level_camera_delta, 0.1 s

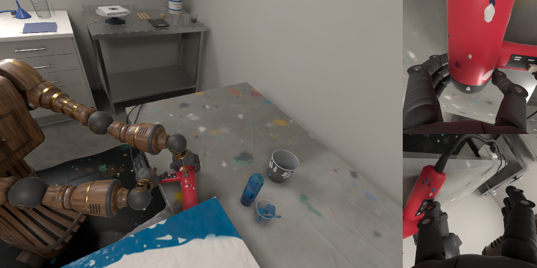R -140 767 569, 1 43 90, -84 -49 24, 126, tips 0 -70 147, 23 74 147, 0 74 147, -23 74 147. L 13 808 605, 20 95 25, -96 24 -13, 73, tips 0 47 145, 23 -42 146, 0 -44 147, -23 -38 147. Camera 1595, 7 69 72, 99 -10 0

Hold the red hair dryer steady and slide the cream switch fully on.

R514499505500507500500t500491496i500500500m500500500r500500500 L498500499500500501485t500460489i500521496m500521497r500523495
